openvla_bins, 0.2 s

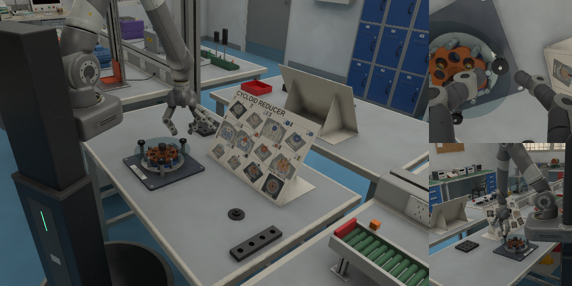R -125 -52 1308, -2 87 49, 98 -8 18, 39, tips 0 -32 176, 30 124 157, 0 30 178, -30 123 159. Base. Camera 722, 2 -87 -48

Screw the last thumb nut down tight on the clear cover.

119 101 117 128 140 135 100 128 124 128 128 128 128 128 132 128 128 128 128 128 128 128
